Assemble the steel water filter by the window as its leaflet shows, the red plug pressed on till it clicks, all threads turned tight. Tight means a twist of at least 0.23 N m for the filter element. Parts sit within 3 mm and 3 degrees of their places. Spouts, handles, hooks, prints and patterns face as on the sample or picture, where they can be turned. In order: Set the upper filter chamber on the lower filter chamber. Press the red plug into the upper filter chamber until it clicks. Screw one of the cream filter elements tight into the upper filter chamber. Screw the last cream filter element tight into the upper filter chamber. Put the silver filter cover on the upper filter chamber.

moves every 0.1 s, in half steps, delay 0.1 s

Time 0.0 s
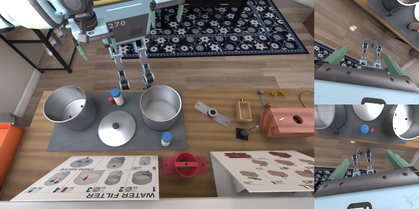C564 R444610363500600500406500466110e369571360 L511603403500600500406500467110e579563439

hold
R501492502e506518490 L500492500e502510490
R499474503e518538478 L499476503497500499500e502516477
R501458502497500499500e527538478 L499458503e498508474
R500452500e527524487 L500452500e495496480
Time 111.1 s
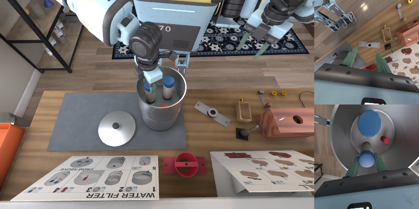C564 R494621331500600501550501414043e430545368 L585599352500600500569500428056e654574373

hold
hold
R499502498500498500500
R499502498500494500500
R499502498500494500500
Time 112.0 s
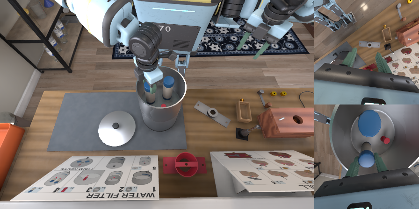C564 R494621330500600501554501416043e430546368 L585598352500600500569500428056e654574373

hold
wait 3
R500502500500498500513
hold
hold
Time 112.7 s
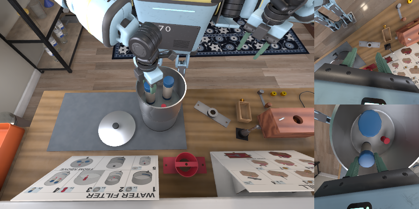C564 R494621330500600501555501417044e430546368 L585599352500600500569500428056e654574373

hold
hold
hold
R499482498
R499462498
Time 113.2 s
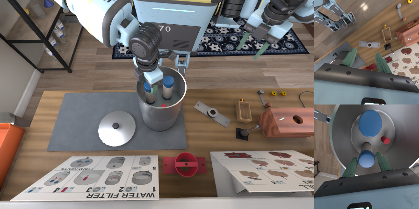C564 R494621330500600501556501417056e430546367 L585599352500600500569500428056e654574373

R500444500
R495438498
R477442489500496500500
R454456479500492500500
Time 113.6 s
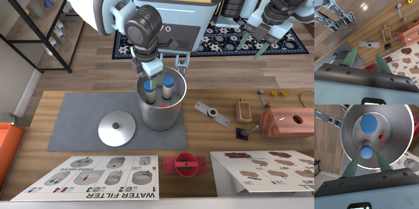C564 R494611330500600501556501417056e430542370 L585598352500600500569500428056e654574373

R430476468500482500500
R414496462501474502500
R411522461501468502500
R420542464500466500500
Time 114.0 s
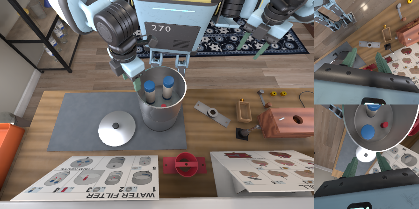C564 R478605322500600501568501427056e422544373 L585599352500600500569500428056e654574373

R430562468500464500500
R442574473499464503500e470542497
R452584479499464503500e477542494
R461588484500462500500e480544492
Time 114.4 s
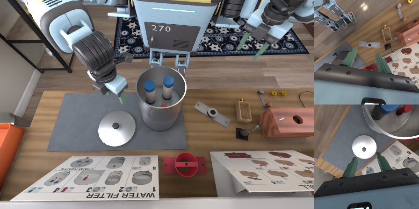C564 R465617316500600501583500445056e413554373 L585599352500600500569500428056e654574373

R466592486500462500500
R469594487498464501500
R471594487498464501500
R474596488500464500500
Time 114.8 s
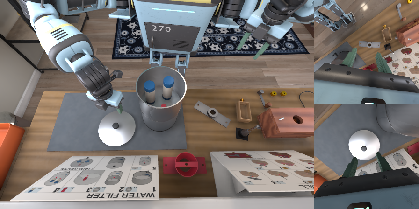C564 R456639312500600500596500473056e409564371 L585598352500600500569500428056e654574373

R474596488500466500500
R474594488500472500500
R477582489498480501500e504540489
R480568492498488501500
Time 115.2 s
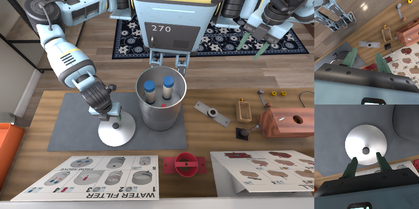C564 R451660310500600501600500496056e408576368 L585599352500600500569500428056e654574373

R486548494
R490532498500498500500
R496514497
hold
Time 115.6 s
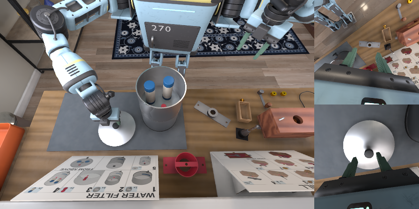C564 R448669309500600500600500500056e409582367 L585599352500600500569500428056e654574373

hold
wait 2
R507510501
R513524500
R512534501
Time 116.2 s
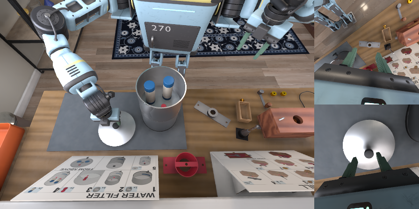C564 R449670308500600500600500500056e409583367 L585599352500600500569500428056e654574373

R504536500
R500530500
R500524500
R500512500500500500500
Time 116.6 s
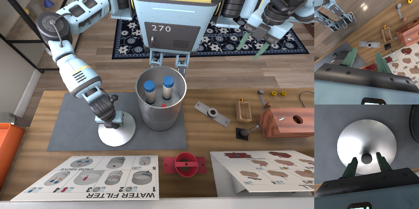C564 R450677309500600500600500500056e411587365 L585599352500600500569500428056e654574373

hold
hold
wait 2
R499500498500500500460
R497500499500500500460
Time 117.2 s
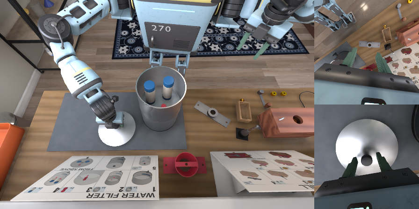C564 R450679309500600500600500500056e411588365 L585599352500600500569500428056e654574373

R498500501500500500460
R498500501500500500469
hold
R500500500
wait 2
